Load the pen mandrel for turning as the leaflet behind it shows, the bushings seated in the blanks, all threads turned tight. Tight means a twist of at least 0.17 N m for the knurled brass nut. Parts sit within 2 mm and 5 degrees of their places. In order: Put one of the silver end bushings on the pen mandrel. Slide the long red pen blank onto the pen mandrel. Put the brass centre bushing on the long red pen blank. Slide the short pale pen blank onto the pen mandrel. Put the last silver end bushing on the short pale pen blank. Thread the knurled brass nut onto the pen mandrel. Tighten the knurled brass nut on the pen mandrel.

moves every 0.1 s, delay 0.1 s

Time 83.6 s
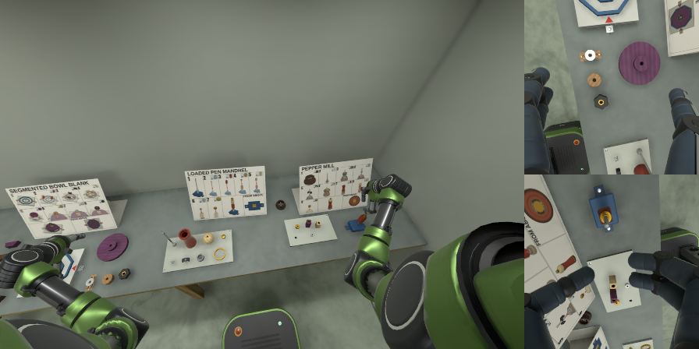C551 R616705368500600493501493400033t500474629i512524631m488525631e571654281 L316695307464593510508492599126t500575645i512426647m488426647e412655247

R445536496503500500500
R446540497503500500500
R448542497
R448543497503500501500
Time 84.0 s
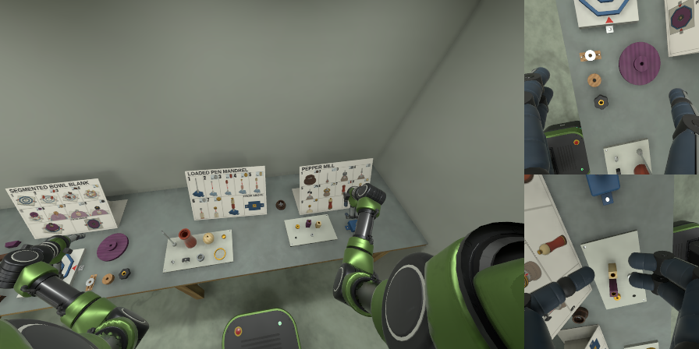C551 R598718368500600496501496400033t500474629i512524631m488525631e562658273 L316695307464593510508492599126t500575645i512426647m488426647e412655247

R449543497503501501500
R450542496
R457539497503501500500
R465536497
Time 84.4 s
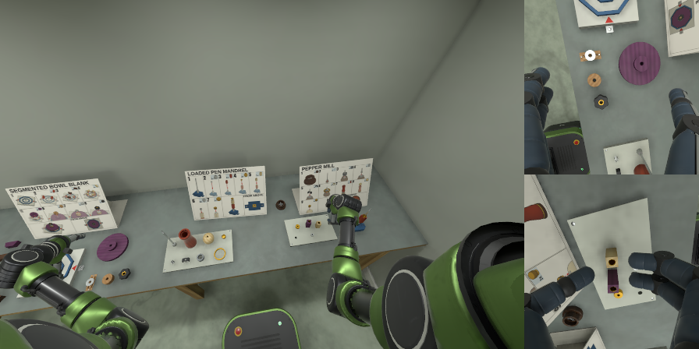C551 R581732367500600498500498400033t500474629i512525631m488525631e557660268 L316695307464593510508492599126t500575645i512426647m488426647e412655247

R478531498
R489526498
R496517499
hold
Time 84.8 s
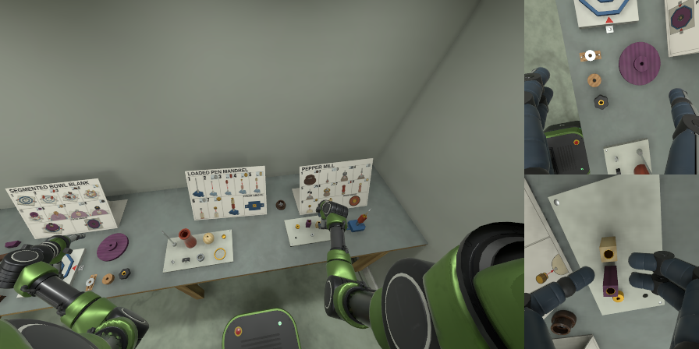C551 R575741366500600500500500400033t500474629i512525631m488525631e556660269 L316695307464593510508492599126t500575645i512426647m488426647e412655247

hold
hold
hold
R502509500
R502518501
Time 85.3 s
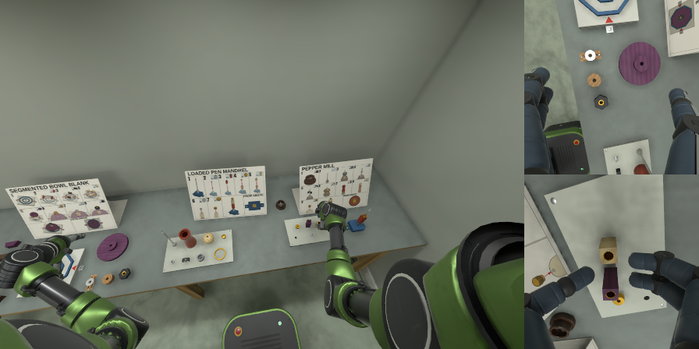C551 R575743367500600500500500400033t500474629i512525631m488525631e557660269 L316695307464593510508492599126t500575645i512426647m488426647e412655247

R503525501
R502525500
R501521499
R501515499
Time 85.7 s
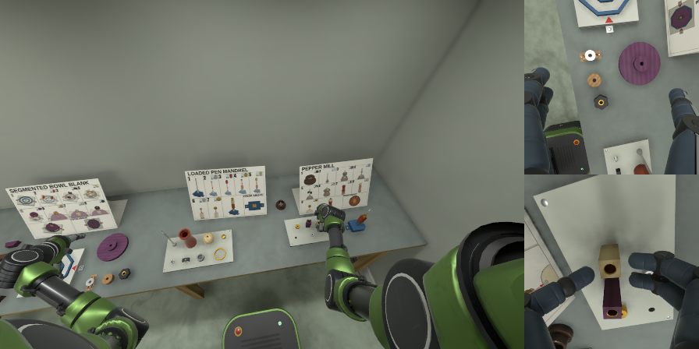C551 R576751367500600500500500400033t500474629i512525631m488525631e557659273 L316695307464593510508492599126t500575645i512426647m488426647e412655247

R500509499
hold
hold
Rt500504500i500496500m500495500
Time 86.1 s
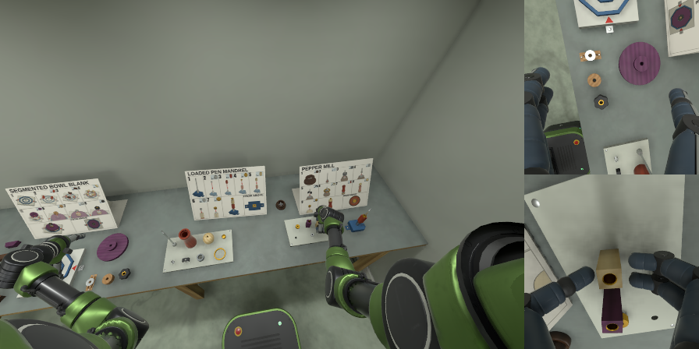C551 R575753367500600500500500400033t500474629i512525631m488525631e558658274 L316695307464593510508492599126t500575645i512426647m488426647e412655247

Rt500505500i500495500
Rt500505500i500495500m500494500
Rt500505500i500495500m500494500
Rt500505500i500495500m500494500
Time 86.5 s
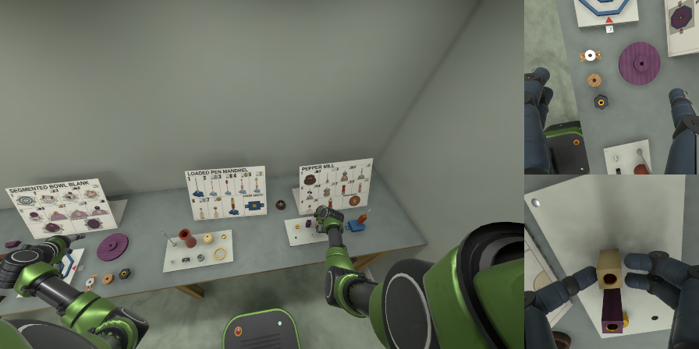C551 R575753367500600500500500400022t500480629i512519631m488519631e558658274 L316695307464593510508492599126t500575645i512426647m488426647e412655247

Rt500505500i500495500m500494500
Rt500501500i500499500m500499499
R501500499t500504498i500498499m500497498
Rt500507495i500496497m500495496
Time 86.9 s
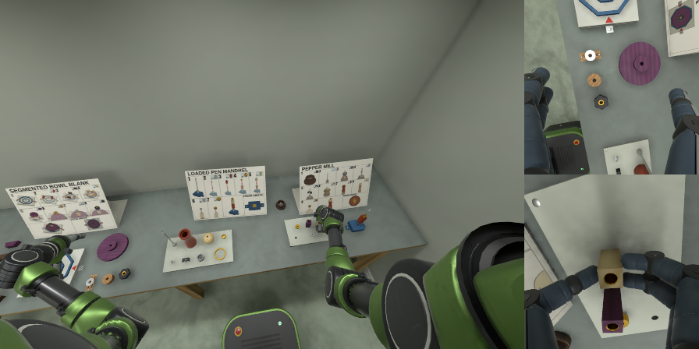C551 R576753367500600500500500400019t500481630i512517631m488517631e558658274 L316695307464593510508492599126t500575645i512426647m488426647e412655247

Rt500509494i500494496m500493496
Rt500508495i500495497
Rt500508496i500494498
hold
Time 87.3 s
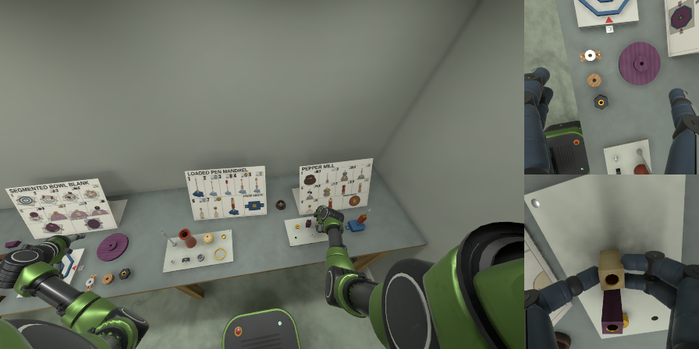C551 R576753367500600500500500400017t500483628i512517630m488516630e558658274 L316695307464593510508492599126t500575645i512426647m488426647e412655247

Rm500493497
hold
hold
R501494499
R501488499
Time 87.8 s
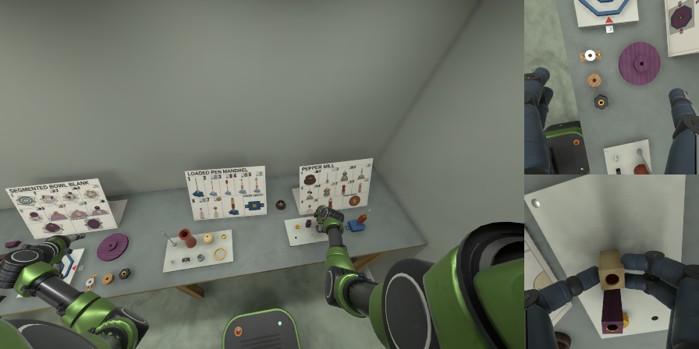C551 R576753367500600500500500400017t500483628i512517630m488516630e558658274 L316695307464593510508492599126t500575645i512426647m488426647e412655247

R501483499
R500480499
R500472499
R502463499
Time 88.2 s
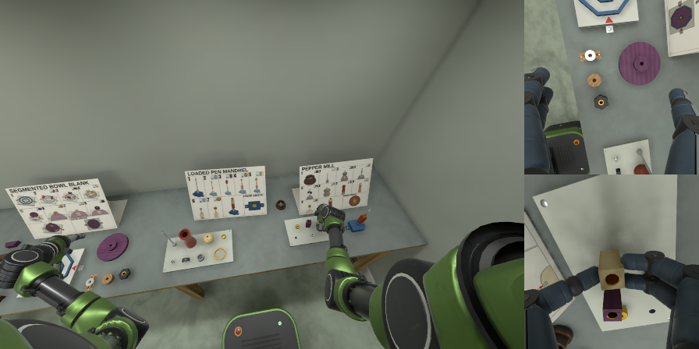C551 R576748367500600500500500400017t500483628i512517630m488516630e557659271 L316695307464593510508492599126t500575645i512426647m488426647e412655247

R508452499
R516445499500499500500
R530444500500498500500
R542449499500496500500
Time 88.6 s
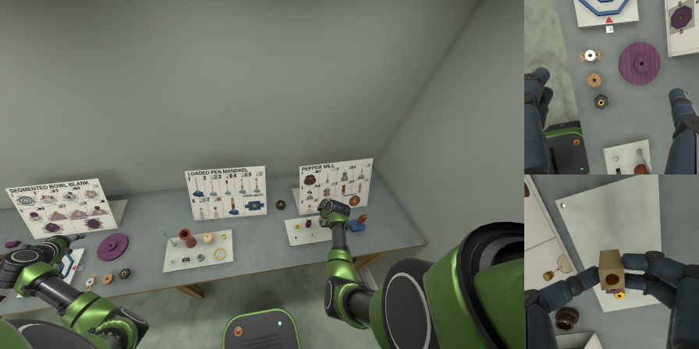C551 R579732367500600500500500400017t500483628i512517630m488516630e557660267 L316695307464593510508492599126t500575645i512426647m488426647e412655247

R551453500500495500500
R555455500500495500500
R556455500500495500500
R556456500499495500500
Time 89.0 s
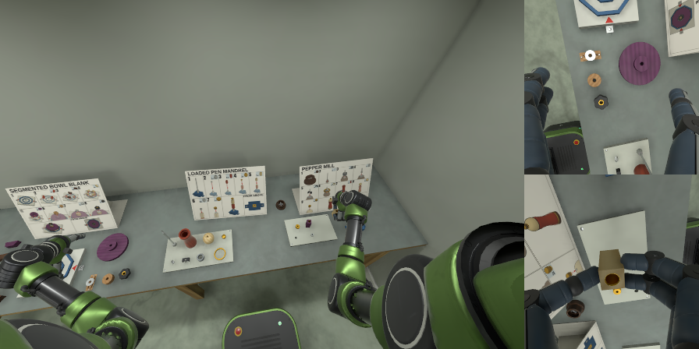C551 R594716367500600501505501400017t500483628i512517630m488516630e562659271 L316695307464593510508492599126t500575645i512426647m488426647e412655247

R557459500499495500500
R559463500499495500500t500507497i500493496
R559473499500495500500
R557483499500495500500
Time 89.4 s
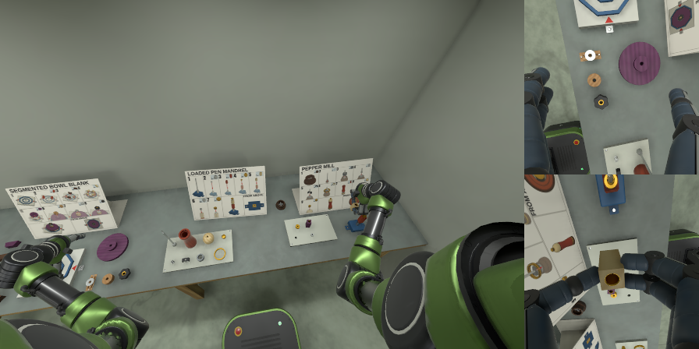C551 R613703368500600500511500401017t500483629i512517630m488516630e571655278 L316695307464593510508492599126t500575645i512426647m488426647e412655247

R548492499
R536496499500498500500
R521498499
R510499499
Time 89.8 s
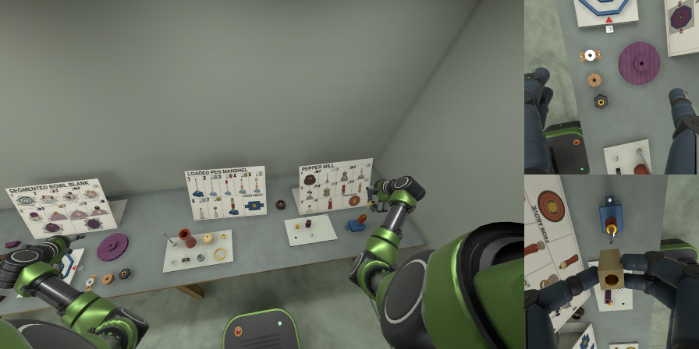C551 R628700368499600500515500401017t500482629i512516630m488516630e578652283 L316695307464593510508492599126t500575645i512426647m488426647e412655247

hold
hold
hold
hold
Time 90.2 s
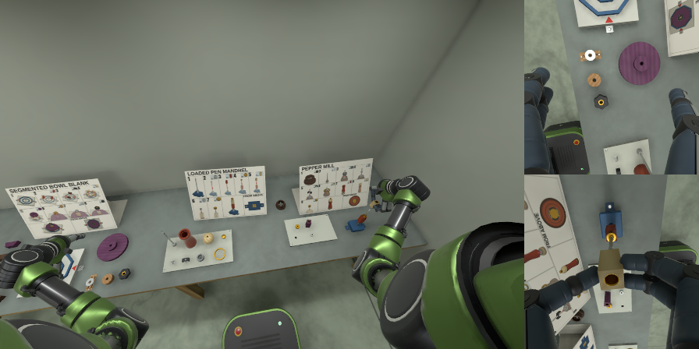C551 R630700368500600500515500401017t500482629i512516630m488516630e579651283 L316695307464593510508492599126t500575645i512426647m488426647e412655247

R500504499498499500500
R499508499496498501500
R499512500
R500514500
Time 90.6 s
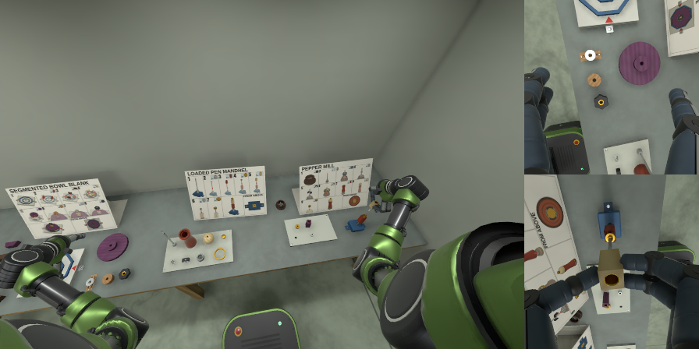C551 R630703368499600497517497401017t500482629i512516630m488516630e579651285 L316695307464593510508492599126t500575645i512426647m488426647e412655247

R500516500
R500518499
R500524498
R500529498
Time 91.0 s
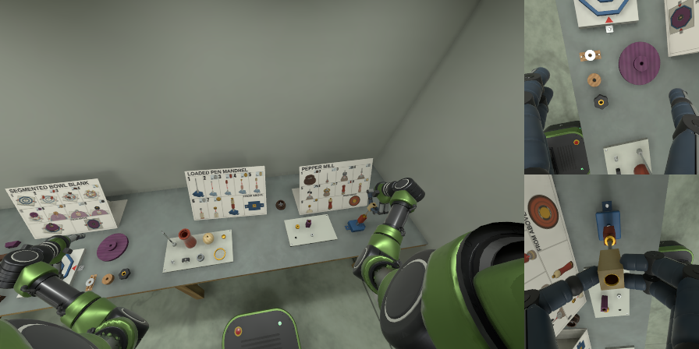C551 R630709368499600496517497401017t500482629i512516630m488516630e580650285 L316695307464593510508492599126t500575645i512426647m488426647e412655247

R500529499
R500525499
R500519499
R500515499
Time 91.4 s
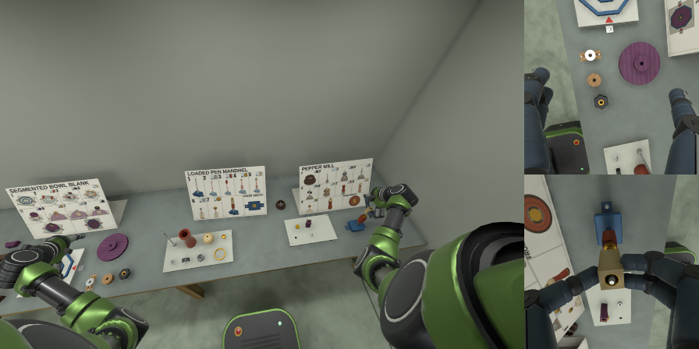C551 R630718368499600496517497401017t500482629i512516630m488516630e580650285 L316695307464593510508492599126t500575645i512426647m488426647e412655247

R500512499
R500510499t500506498i500495498m500495498
R500507498t500502499i500498499m500498499
R500504499t500499500i500501500m500501500
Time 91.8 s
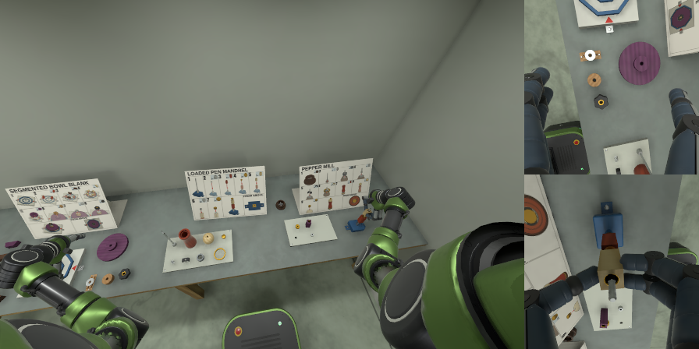C551 R630722368499600496517497401017t500482629i512517630m488516630e580650286 L316695307464593510508492599126t500575645i512426647m488426647e412655247

R500501499t500498500i500502500m500502500
Rt500497500i500503500m500503500
Rt500496500i500504500m500504500
Rt500493500i500507500m500507500
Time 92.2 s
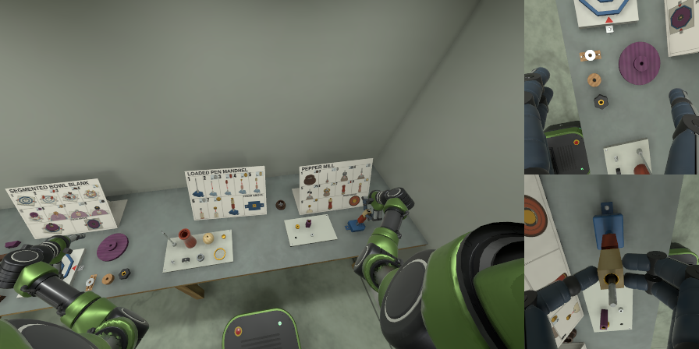C551 R630722368499600497517497401024t500479629i512520630m488519631e580650286 L316695307464593510508492599126t500575645i512426647m488426647e412655247

Rt500495500
hold
hold
hold
hold
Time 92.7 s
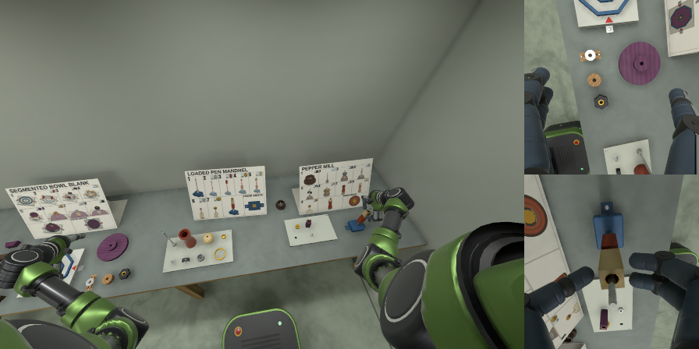C551 R630722368499600497517497401034t500474629i512525630m488525631e580650286 L316695307464593510508492599126t500575645i512426647m488426647e412655247

R500488499
R500476499
R500462499
R499455498500499500500t500504500i500496501m500496500
R493457497500496500500t500505500m500495500
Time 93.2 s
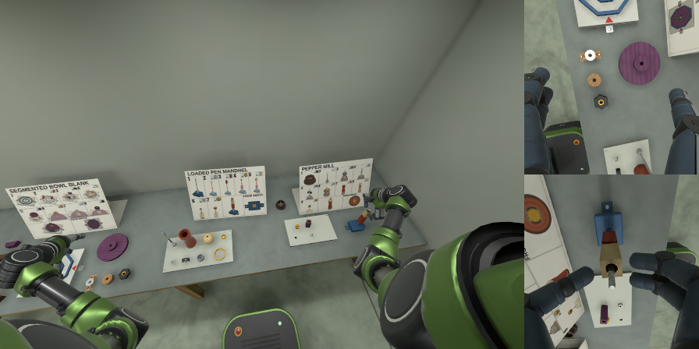C551 R629714368499600497517497401034t500474629i512525630m488525631e579650285 L316695307464593510508492599126t500575645i512426647m488426647e412655247

R484465496500491500500t500505500i500495500m500495500
R470480493500483500500t500501500i500499500m500499500
R457494490500476500500t500503499i500497499m500498499
R448510488500468500500t500502500i500497500m500498500
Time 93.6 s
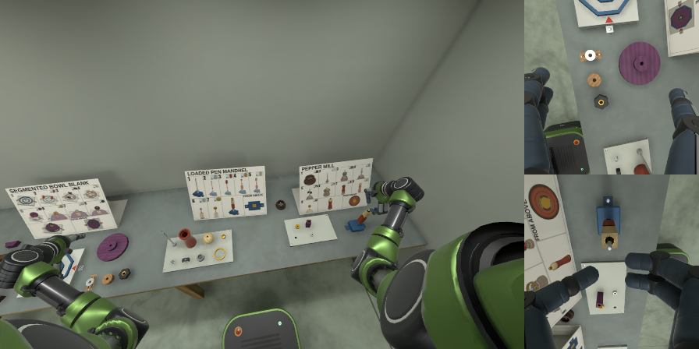C551 R623704367500600497529497404026t500478629i512521631m488521631e576653282 L316695307464593510508492599126t500575645i512426647m488426647e412655247

R443522487500462500500t500503499i500498499m500498499
R442531487500459500500t500505498i500496499m500496499
R443535487500459500500t500500501i500499500m500499500
R444538487500460501500t500499501
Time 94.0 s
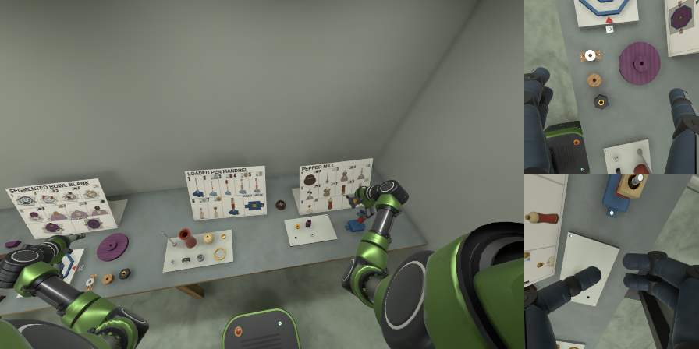C551 R605711363502600497566497425018t500483628i512518630m488518630e569656277 L316695307464593510508492599126t500575645i512426647m488426647e412655247

R444539487500460501500i500501501m500501501
R444538487500460501500
R444538487500460500500
R446537487500461500500
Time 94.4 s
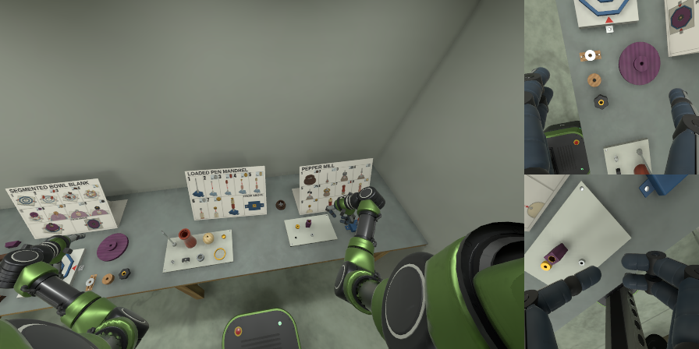C551 R586724359503600498592496462020t500481629i512518631m488518631e563657275 L316695307464593510508492599126t500575645i512426647m488426647e412655247

R448537488501463500500
R455535489500468501500
R465532491500474501500
R478528494500484501500
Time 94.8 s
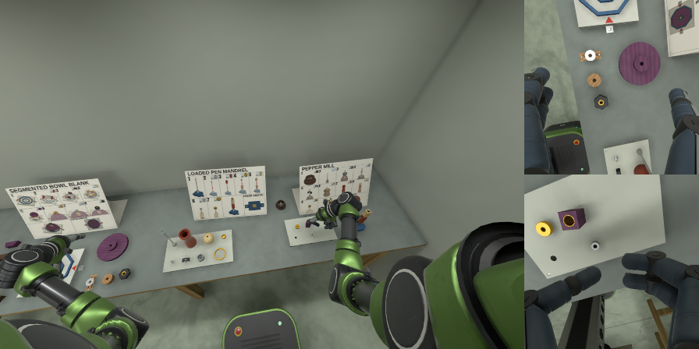C551 R570736355504600500600496502020t500481629i512518631m488518631e560658276 L316695307464593510508492599126t500575645i512426647m488426647e412655247

R489524496
R497516498
hold
hold
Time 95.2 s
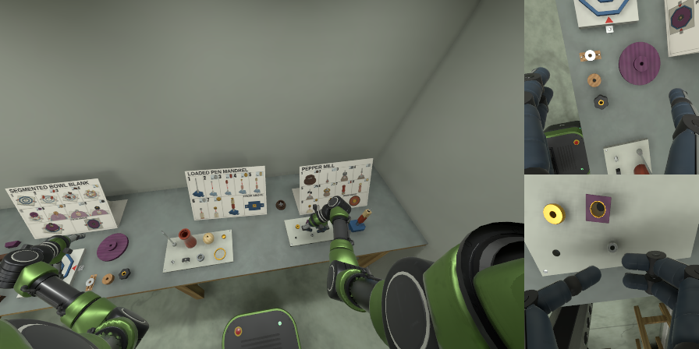C551 R566743354503600500599497512020t500481629i512518631m488518631e560657278 L316695307464593510508492599126t500575645i512426647m488426647e412655247

hold
hold
R501508499
R501517499
R501526499
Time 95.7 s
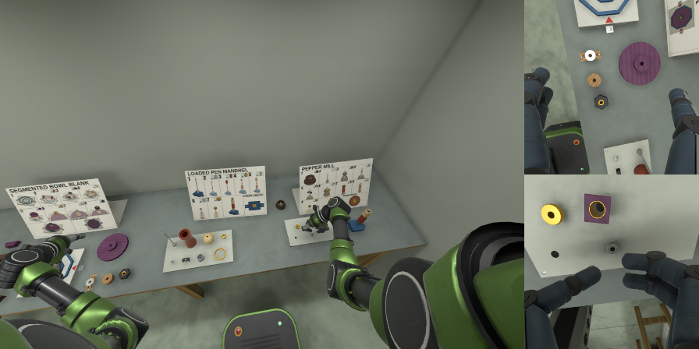C551 R566745354503600501599497512020t500481629i512518631m488518631e560657279 L316695307464593510508492599126t500575645i512426647m488426647e412655247

R502530498
R502528499
R501524498
R501518499
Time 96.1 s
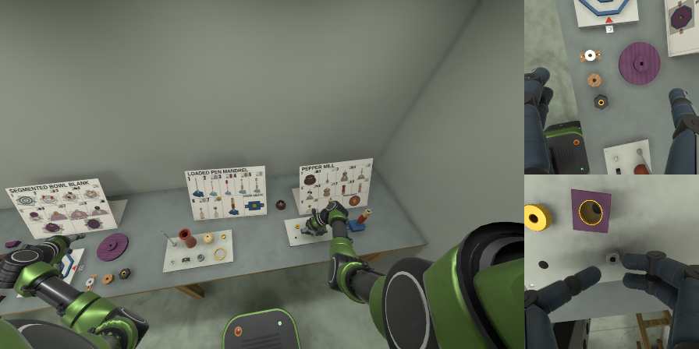C551 R566755354503600500599497512020t500481629i512518631m488518631e562654285 L316695307464593510508492599126t500575645i512426647m488426647e412655247

R500514498
R500508499
hold
hold
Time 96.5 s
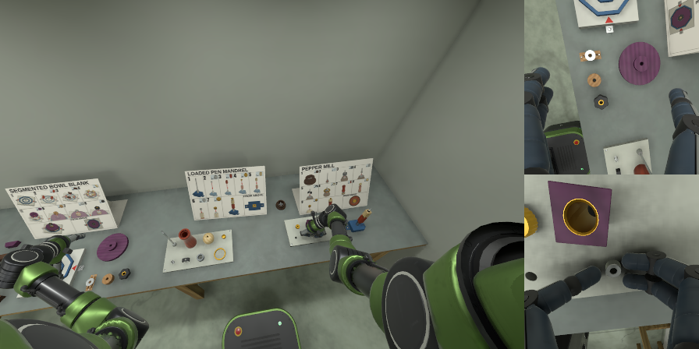C551 R566759354503600500599497512020t500481629i512518631m488518631e563653287 L316695307464593510508492599126t500575645i512426647m488426647e412655247

R501501499t500503501i500496500m500496500
Rt500504501i500495500m500495500
Ri500495500m500495500
Rt500504501i500495500m500495500
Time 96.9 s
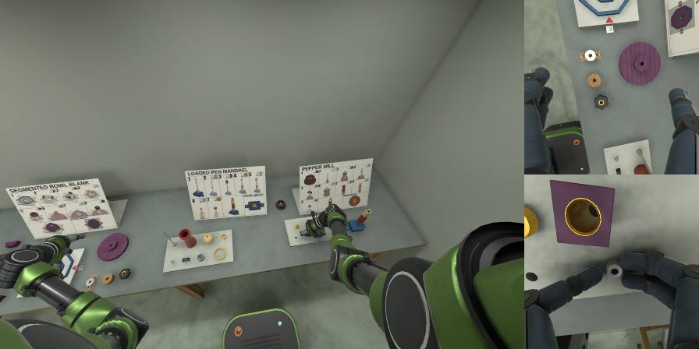C551 R566759354503600501599497512013t500484629i512515631m488515631e563653288 L316695307464593510508492599126t500575645i512426647m488426647e413655248

Rt500504501i500495500m500495500
Rt500504501i500495500m500495500
Rt500499500i500499499m500499499
Rt500501499i500498498m500499499
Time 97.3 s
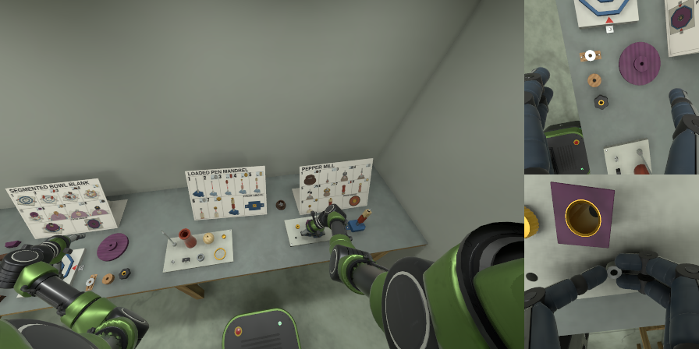C551 R566759354503600501599497512007t500487629i512512632m488511631e563653288 L316695307464593510508492599126t500575645i512426647m488426647e413655248

Rt500503497i500497497m500497497
Rt500504498m500497498
hold
hold
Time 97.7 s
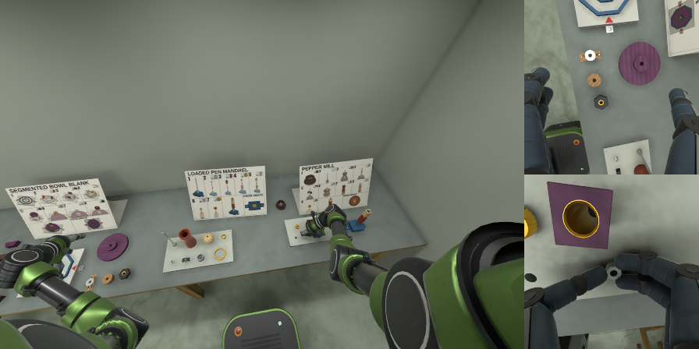C551 R566759354503600501599497512007t500487628i512511630m488511630e563653288 L316695307464593510508492599126t500575645i512426647m488426647e412655247

R501496499
R501492499
R501488499
R500485499
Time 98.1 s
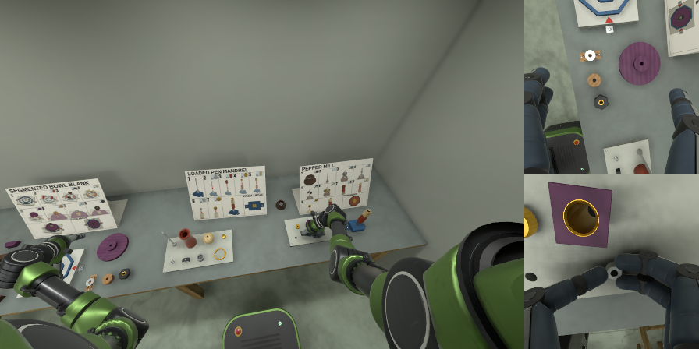C551 R566758354503600500599497512006t500488628i512512630m488511630e562654286 L316695307464593510508492599126t500575645i512426647m488426647e412655247

R500481498
R500474499
R501463499
R504452500501499499500
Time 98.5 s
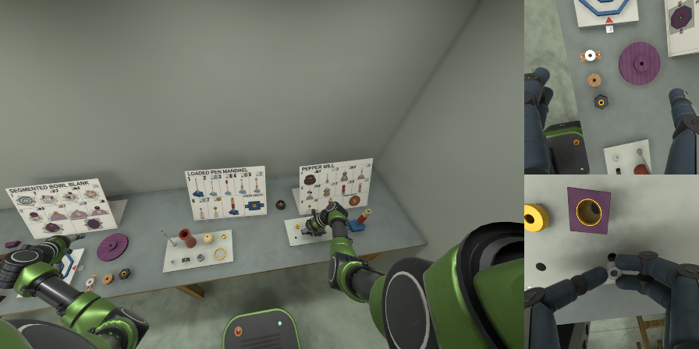C551 R566751354503600501599497512006t500488628i512512630m488511630e561656280 L316695307464593510508492599126t500575645i512426647m488426647e412655247

R513446501505489497500
R523446503510477494500
R536451505514464490500
R546456506516454486500
